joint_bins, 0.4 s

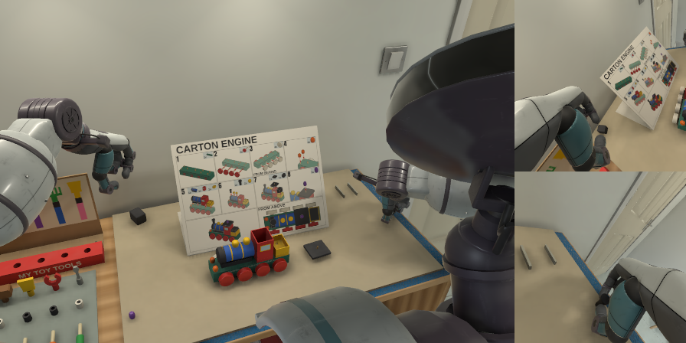R joints 86 60 -74 112 33 -100 110, 695 -392 15, 3 -5 -100, 49 -87 6, 6, tips 24 38 133, 27 73 135, 9 55 92. L joints 103 65 -63 95 90 -67 -4, 779 367 250, -3 -5 -100, -84 54 0, 15, tips 24 -34 133, 26 -83 135, 9 -54 92. Torso joints 419. Base. Camera -66 326 822, 78 -28 -56, -33 -94 2

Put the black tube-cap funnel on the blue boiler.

136 131 126 132 133 127 125 0 129 132 127 129 124 127 128 127 123 128 128 128 128 128 128 128 31 128 128 128 128 128 128 128 128 128 128 128 128 128
